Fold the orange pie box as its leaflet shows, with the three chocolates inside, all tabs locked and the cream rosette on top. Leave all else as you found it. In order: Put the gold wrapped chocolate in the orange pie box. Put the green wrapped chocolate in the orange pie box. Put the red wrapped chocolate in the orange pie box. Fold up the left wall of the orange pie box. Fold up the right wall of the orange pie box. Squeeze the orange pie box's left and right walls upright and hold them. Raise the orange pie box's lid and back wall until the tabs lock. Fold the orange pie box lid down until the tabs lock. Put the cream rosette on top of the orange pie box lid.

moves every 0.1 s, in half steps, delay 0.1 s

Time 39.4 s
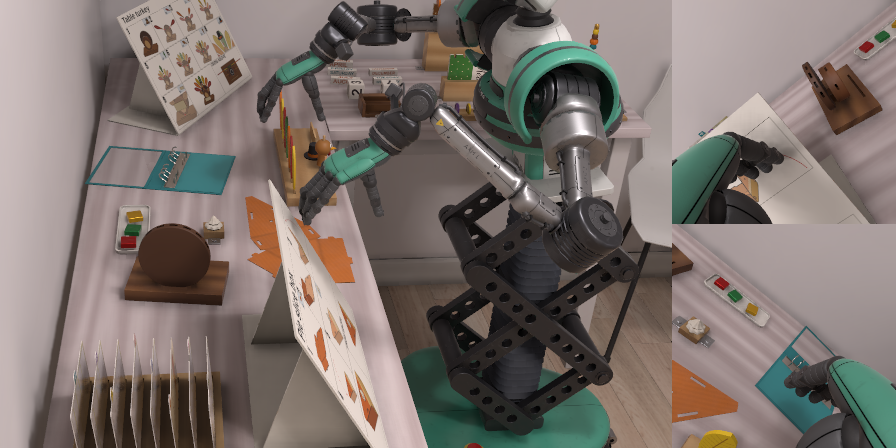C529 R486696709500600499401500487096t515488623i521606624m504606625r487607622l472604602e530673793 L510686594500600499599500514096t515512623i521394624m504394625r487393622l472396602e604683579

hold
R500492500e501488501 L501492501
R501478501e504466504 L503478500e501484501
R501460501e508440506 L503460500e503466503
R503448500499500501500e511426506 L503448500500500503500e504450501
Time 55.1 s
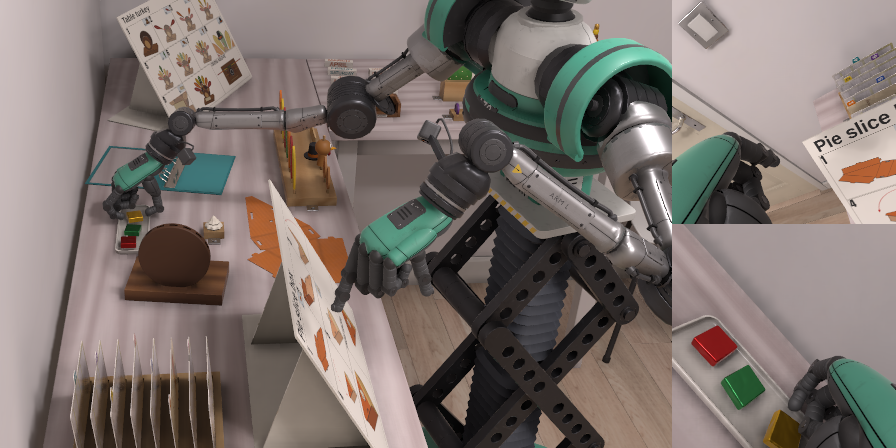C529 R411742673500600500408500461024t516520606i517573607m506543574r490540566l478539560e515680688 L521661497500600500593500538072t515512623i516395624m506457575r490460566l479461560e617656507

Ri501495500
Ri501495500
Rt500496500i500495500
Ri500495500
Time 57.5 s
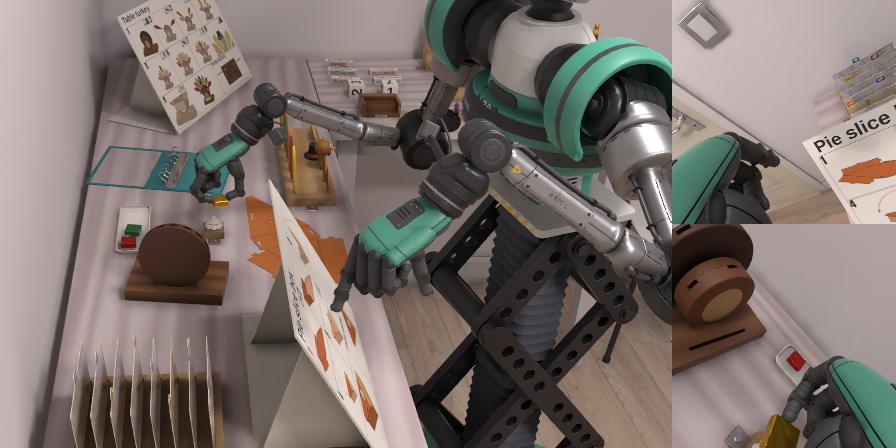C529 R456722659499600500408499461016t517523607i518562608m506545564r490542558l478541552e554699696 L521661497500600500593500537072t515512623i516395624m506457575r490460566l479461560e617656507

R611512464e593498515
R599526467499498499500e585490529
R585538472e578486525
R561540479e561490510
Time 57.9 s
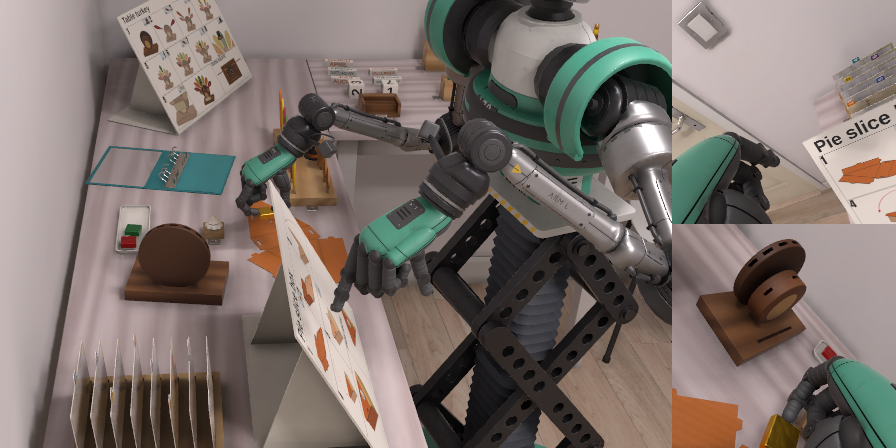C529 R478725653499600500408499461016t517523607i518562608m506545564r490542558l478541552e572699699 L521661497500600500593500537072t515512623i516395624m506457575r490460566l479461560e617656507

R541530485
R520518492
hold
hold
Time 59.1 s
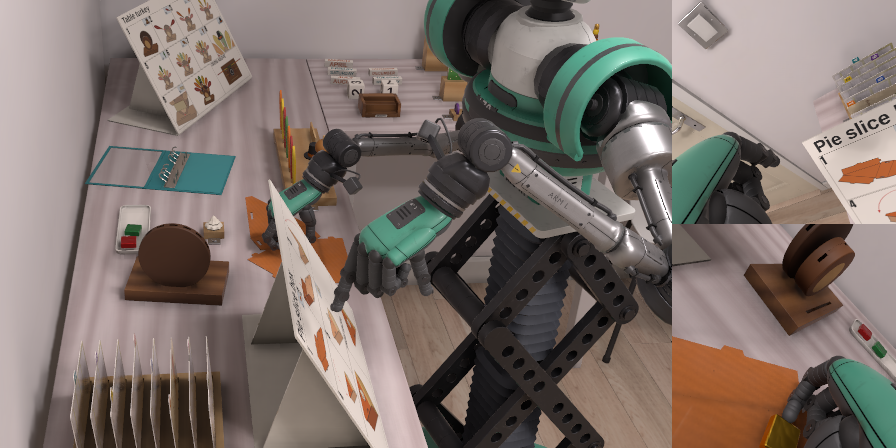C529 R488741651500600500407500462016t517523607i518562608m506545564r490542558l478541552e584696702 L521661497500600499593500538072t515512623i516395624m506457575r490460566l479461560e617656507

hold
hold
Ri501496499r500501500
R500500503t500501500i500499500r500501500
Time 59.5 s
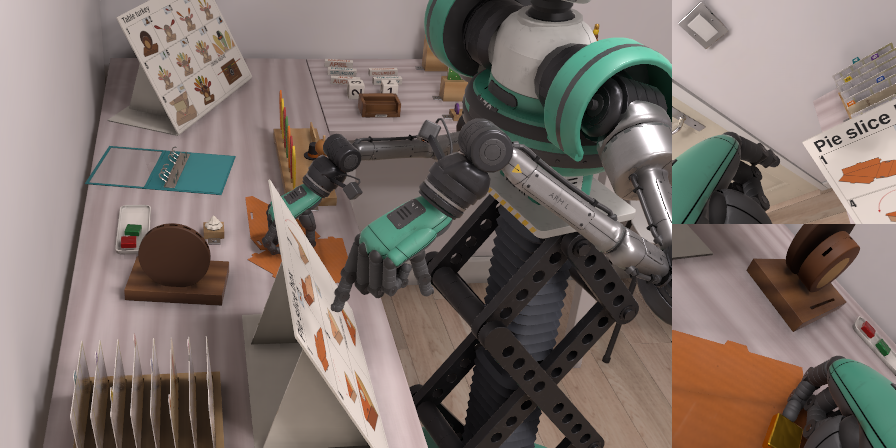C529 R488743651500600500407500462016t517523607i518562608m506545564r490542558l478541552e584696702 L521661497500600500593500538072t515512623i516395624m506457575r490460566l479461560e617656507

Rt500499500i500501500r500499500
R500498500t500498500r500499500
Rt500497500i500502500
R499492499t500497500i500502500
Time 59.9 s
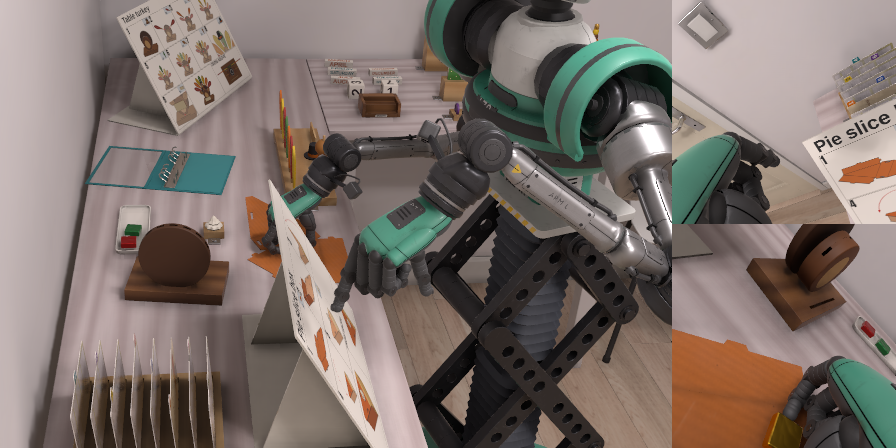C529 R489743651500600500407500462017t517522607i518563608m506545564r490541558l478541552e584696702 L521661497500600500593500538072t515512623i516395624m506457575r490460566l479461560e617656507

R496476501t499495500i499507499m500500502r500500501l500499501
R490456501t498494501i498511499m500499505r500499504l500499504
R473436504t499497500m500499507l500499503
R455422505t500501500m500499507
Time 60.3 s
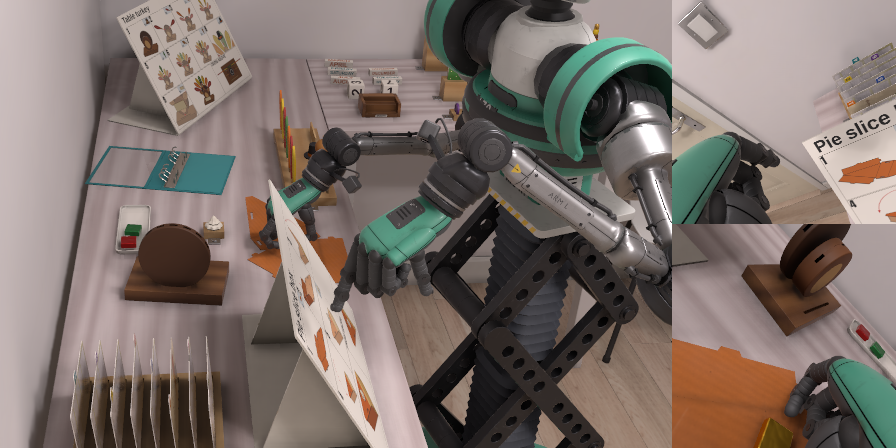C529 R488738651500600500407500462025t516516607i517570608m506544566r490541559l478540553e583696703 L521661497500600500593500537072t515512623i516395624m506457575r490460566l479461560e617656507

R429424511500506500500t501503499m500500505r500500502l500500502
R411438512500512500500r500500502
R397462515500518500500
R388480515500520500500m500500501r500500502l500500502
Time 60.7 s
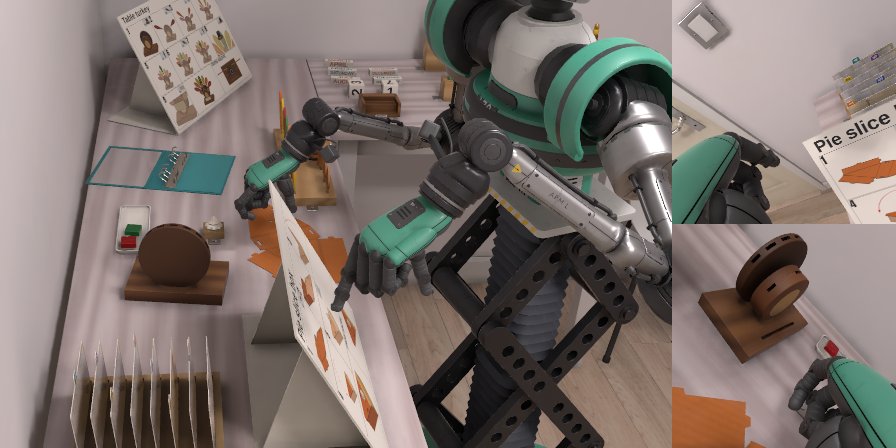C529 R475724653500600500406500466027t516518607i516575607m506544573r490540563l478540557e568699701 L521661497500600499593500538072t515512623i516395624m506457575r490460566l479461560e617656507

R384492516500524500500r500500502
R384496516500524500500
R384500516501526501500r500500502l501499501
R384500516500526503500l501499501
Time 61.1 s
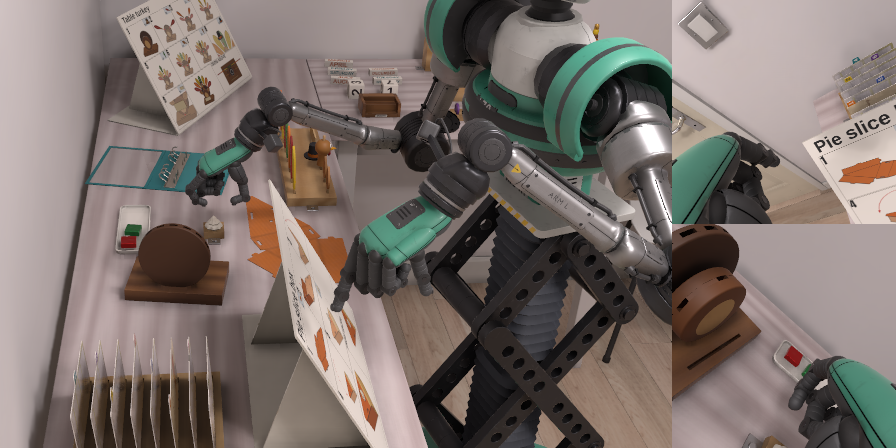C529 R452722656501600500402501480026t517518606i516575607m506544574r490540565l478540558e549699693 L521661497500600499593500538072t515512623i516395624m506457575r490460566l479461560e617656507

R384504516500524503500
R384508516500522503500
R394520515501516501500
R411532512501510501500
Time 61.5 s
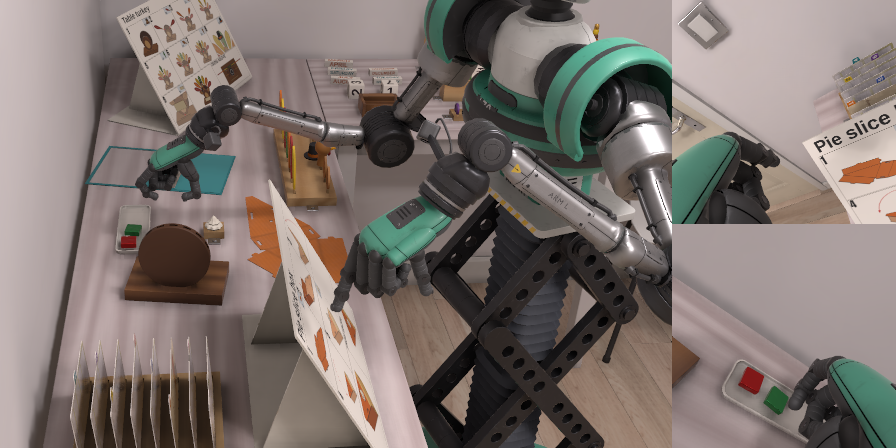C529 R429722658501600499400501497026t517518606i516575607m506544574r490540566l479539559e531693685 L521661497500600499593500538072t515512623i516395624m506457575r490460566l479461560e617656507

R435536511
R456530507500502503500
R479518504
R494508500
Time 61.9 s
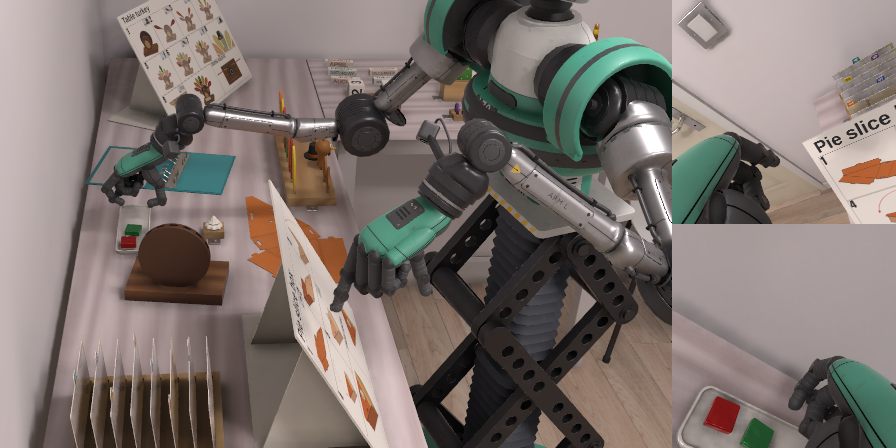C529 R414728660501600500400501501026t517518606i516575607m506544574r490540566l479539559e520686681 L521661497500600499593500538072t515512623i516395624m506457575r490460566l479461560e617656507

hold
hold
hold
R500520503500494500500
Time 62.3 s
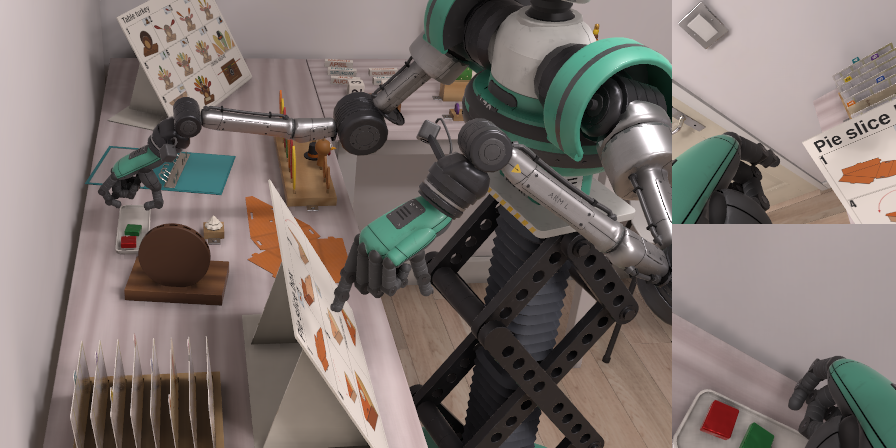C529 R413729660500600500400500501026t517518606i516575607m506544574r490540566l479539559e519685681 L521661497500600500593500538072t515512623i516395624m506457575r490460566l479461560e617656507

R499540504501488501500
R500550506500484500500
R500544503500486500500
R500536503
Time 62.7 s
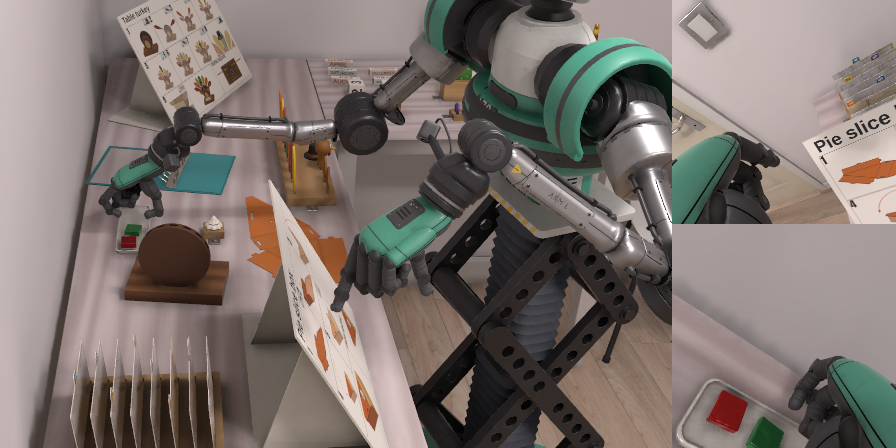C529 R413736661500600500400500494026t517518606i516575607m506544574r490540566l479539559e520686682 L521661497500600500593500538072t515512623i516395624m506457575r490460566l479461560e617656507

R499528501
R500516500
hold
hold
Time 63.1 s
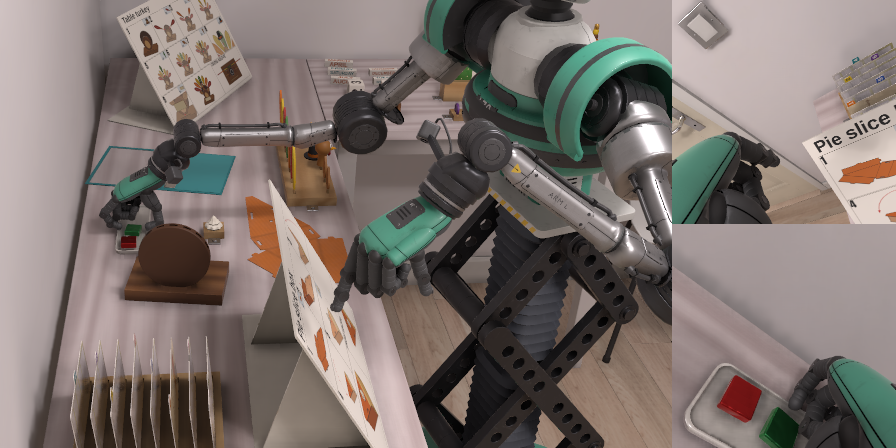C529 R413742661500600500400500491026t517518606i516575607m506544574r490540566l479539559e519685682 L521661497500600500593500538072t515512623i516395624m506457575r490460566l479461560e617656507

R501500501500498500500
hold
Rt499500500
hold
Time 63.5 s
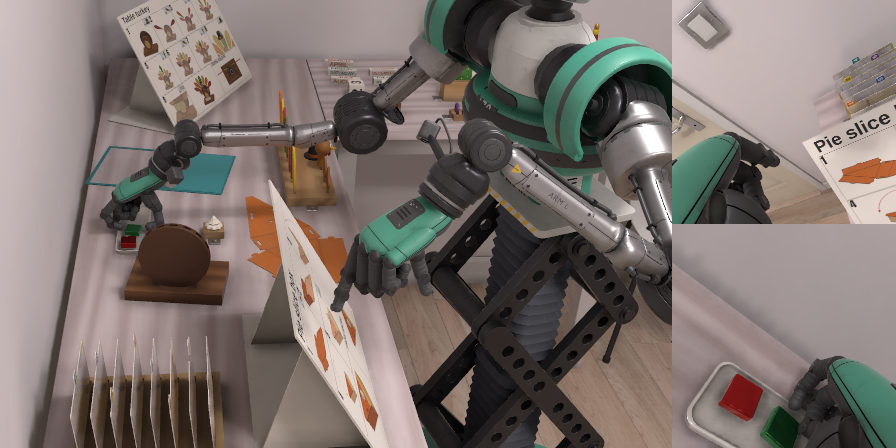C529 R413742661500600500400500490026t516518606i516575607m506544574r490540566l479539559e519685682 L521661497500600500593500538072t515512623i516395624m506457575r490460566l479461560e617656507

Rt500505500i500495500
Ri501495500
Ri501495500
Ri501495500
Ri500495500
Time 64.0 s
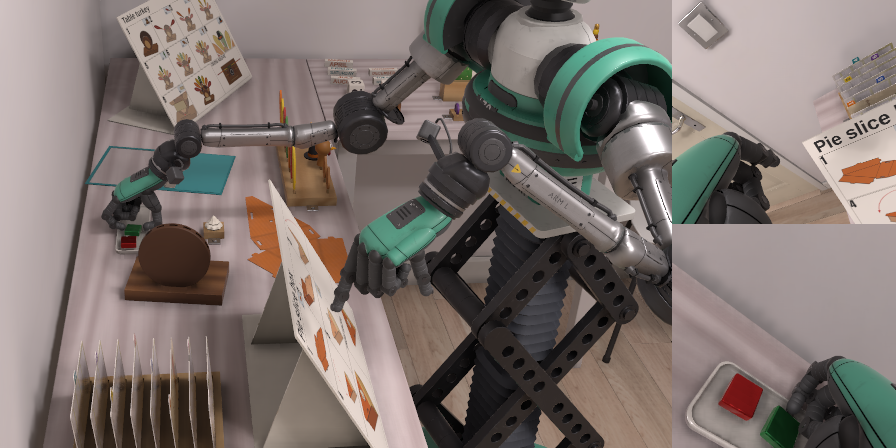C529 R413742661500600500400500490019t516523606i517570607m506544574r490540566l479539559e519685682 L521661497500600500593500538072t515512623i516395624m506457575r490460566l479461560e617656507

Rt500499500i500495500
Rt500496500i500495500
Ri501495500
Rt500501500i500499500
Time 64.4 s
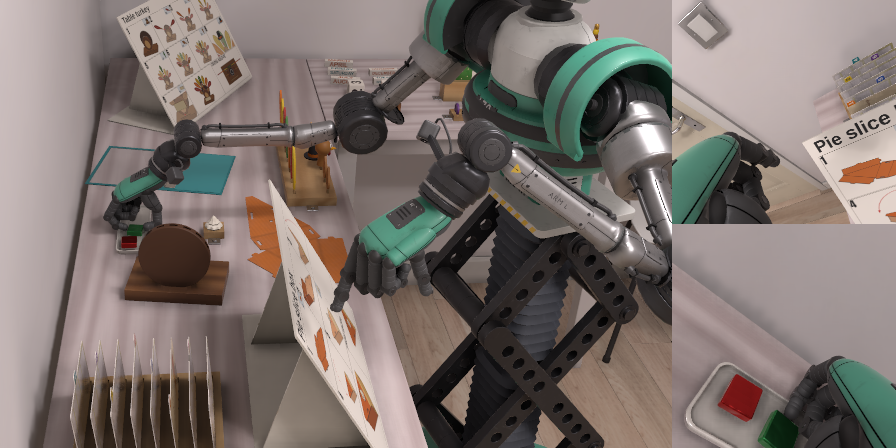C529 R413742661500600500400500490017t516521606i518564608m506544574r490540566l479539559e519685682 L521661497500600500593500538072t515512623i516395624m506457575r490460566l479461560e617656507

Rt500505500i500499499m500500498r500500498l500500499
Rt500506499i500499498m500500497r500500497l500500497
Rt501505499i501496498m500500497l501500497
R500494500m500500497r500500497
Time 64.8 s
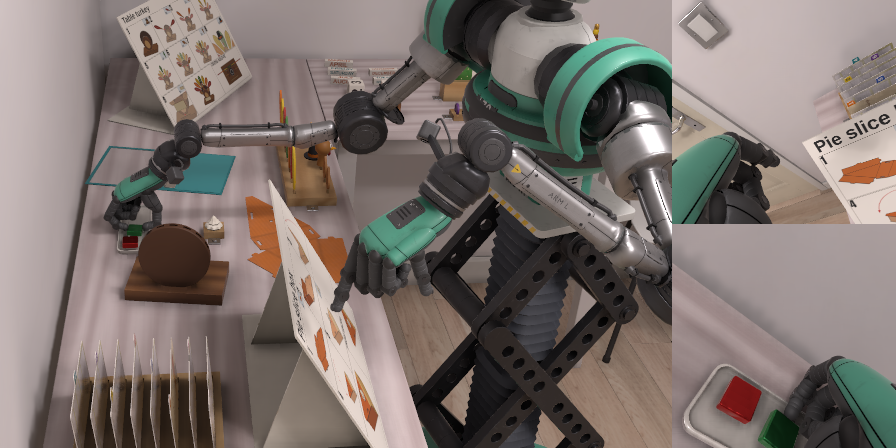C529 R413742661500600500400500490014t516524607i518564607m506544572r491540564l479539558e519685682 L521661497500600500593500538072t515512623i516395624m506457575r490460566l479461560e617656507

R501482499m500500497r500500497l501501498
R507470499m500500497l500500498
R518458499m500500497r500500497l500500498
R533444499m500500497l500500498
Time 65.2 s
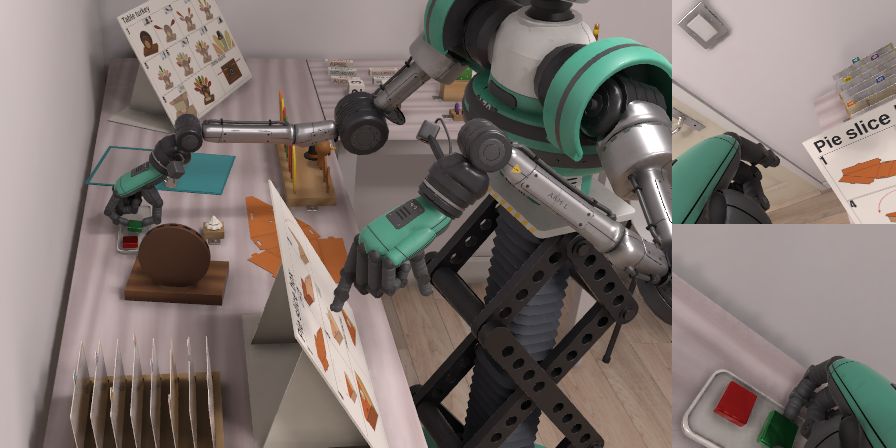C529 R414738661500600500400500490014t518525607i518564607m506544568r491540561l479540555e520686682 L521661497500600500593500537072t515512623i516395624m506457575r490460566l479461560e617656507

R550428496500496500500
R562432495500486500500t499502498i500496499m500501498r499501498
R569450494500472500500m500501498l500501499
R565474495501464499500
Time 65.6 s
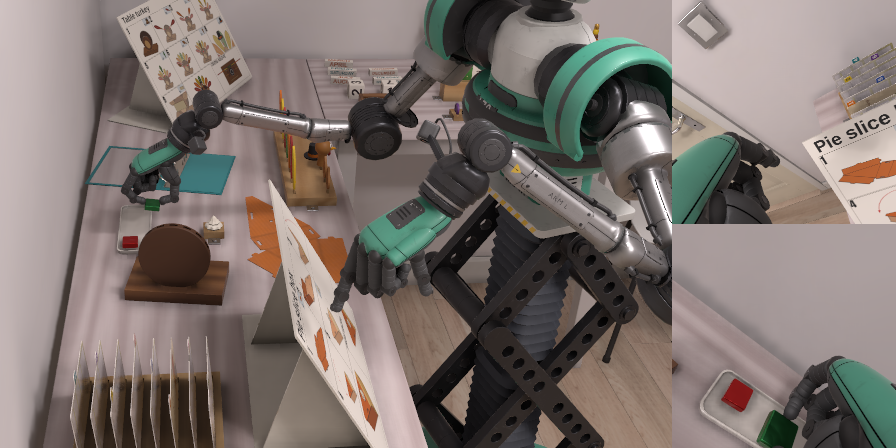C529 R424725660499600500401499485014t518525607i518565608m506544565r490540559l479540553e527690687 L521661497500600500593500537072t515512623i516395624m506457575r490460566l479461560e617656507

R559490495501460499500
R555498496500458497500i501495498r500502499
R554500498500458497500
R552502496500458497500
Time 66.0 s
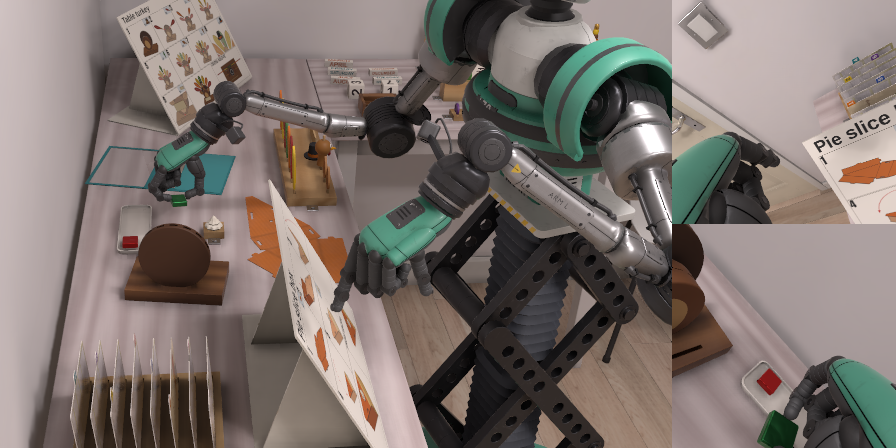C529 R436722660499600500409499459014t517525606i517565608m506545564r490541558l478541553e534693695 L521661497500600500593500537072t515512623i516395624m506457575r490460566l479461560e617656507

R554502495499460499500
R554500495500460500500
R552500496500460500500
R552500496501458499500
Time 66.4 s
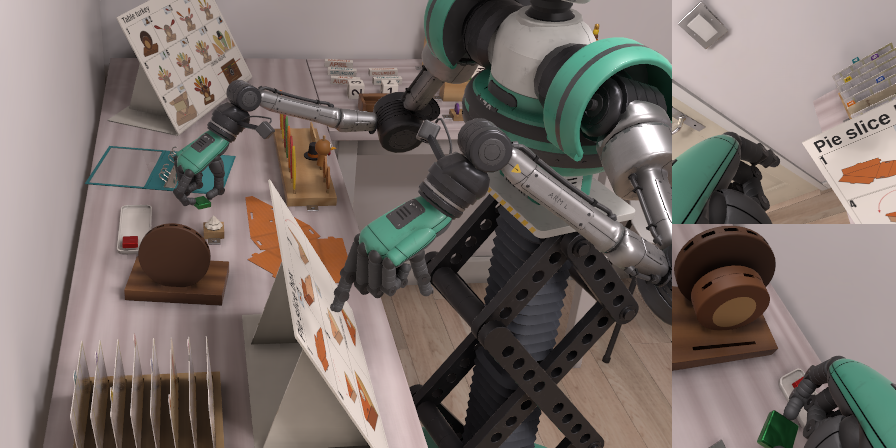C529 R447722659499600501424500435014t517525606i518565608m506545564r490542557l479541553e540693702 L521661497500600500593500537072t515512623i516395624m506457575r490460566l479461560e617656507

R554502498500460497500
R554500498499460499500e518498521
R552500496499460499500
R552500496500460500500
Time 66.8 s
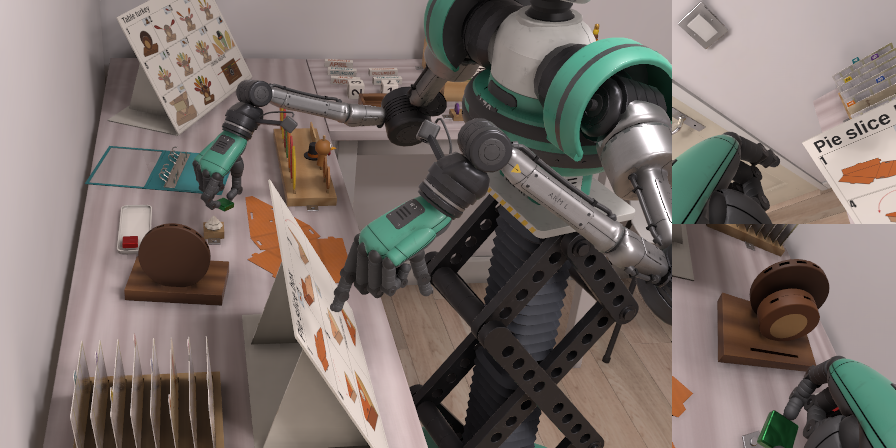C529 R457722658499600500445500416014t517525606i518565608m506545564r490542557l479541553e544692708 L521661497500600500593500537072t515512623i516395624m506457575r490460566l479461560e617656507

R552500496501460499500
R552502496500460497500
R554502498500460497500
R554500498500460500500
